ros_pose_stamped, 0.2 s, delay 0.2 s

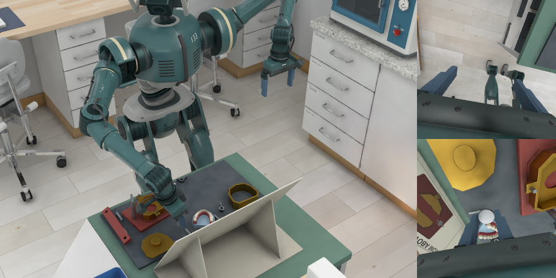R 584 -303 63, 0 30 -96, -100 -1 -1, 31. L 371 254 236, 0 0 -100, 0 -100 0, 110. Base. Camera 1635 -905 1297, -66 45 -61, 57 82 -1
right_pose: {position: {x: 0.5837, y: -0.3030, z: 0.0632}, orientation: {x: -0.702, y: 0.696, z: 0.104, w: 0.107}}
right_gripper: {position: 0.0306}
left_pose: {position: {x: 0.3708, y: 0.2542, z: 0.2362}, orientation: {x: 1.000, y: 0.001, z: 0.000, w: 0.000}}
left_gripper: {position: 0.1100}
base: {forward: 0.0000, left: 0.0000, turn_left: 0.000}

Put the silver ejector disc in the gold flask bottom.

right_pose: {position: {x: 0.4975, y: -0.3239, z: 0.0911}, orientation: {x: -0.728, y: 0.681, z: 0.059, w: 0.053}}
right_gripper: {position: 0.0258}
left_pose: {position: {x: 0.3703, y: 0.2538, z: 0.2366}, orientation: {x: 1.000, y: 0.001, z: 0.000, w: 0.000}}
base: {forward: -0.0001, left: -0.0002, turn_left: 0.000}
